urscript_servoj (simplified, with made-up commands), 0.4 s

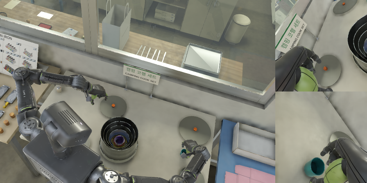R joints 66 54 -81 50 121 -53 -67, 566 -423 49, 0 0 -100, 70 72 0, 38, tips 15 10 124, 15 84 125, 6 44 74, -10 40 66, -21 39 60. L joints 97 59 -90 125 73 -63 42, 440 152 251, -1 -1 -100, -86 50 1, 44, tips 15 -6 124, 15 -88 125, 6 -44 74, -10 -40 66, -21 -39 59. Torso joints 455. Base. Camera -200 -408 1441, 56 27 -78, 55 -83 9
right: servoj([1.1484, 0.9479, -1.4095, 0.8791, 2.1126, -0.9227, -1.1682])
right: rq_move(153)
right: set_thumb([0.015, 0.010, 0.124])
right: set_index([0.015, 0.084, 0.125])
right: set_middle([0.006, 0.044, 0.074])
right: set_ring([-0.010, 0.040, 0.066])
right: set_little([-0.021, 0.039, 0.060])
left: servoj([1.6892, 1.0214, -1.5788, 2.1782, 1.2767, -1.1004, 0.7245])
left: rq_move(137)
left: set_thumb([0.015, -0.006, 0.124])
left: set_index([0.015, -0.088, 0.125])
left: set_middle([0.006, -0.044, 0.074])
left: set_ring([-0.010, -0.040, 0.066])
left: set_little([-0.021, -0.039, 0.059])
set_torso([0.455])
set_base([0.000, 0.000, 0.0000])

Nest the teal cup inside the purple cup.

right: servoj([1.1376, 0.9438, -1.4053, 0.8753, 2.1144, -0.9146, -1.1751])
right: rq_move(163)
right: set_thumb([0.015, 0.017, 0.124])
right: set_index([0.015, 0.078, 0.125])
right: set_middle([0.007, 0.044, 0.075])
right: set_little([-0.021, 0.039, 0.059])
left: rq_move(136)
left: set_middle([0.006, -0.044, 0.075])
left: set_ring([-0.010, -0.040, 0.065])
left: set_little([-0.021, -0.040, 0.059])
set_base([0.000, 0.000, 0.0002])
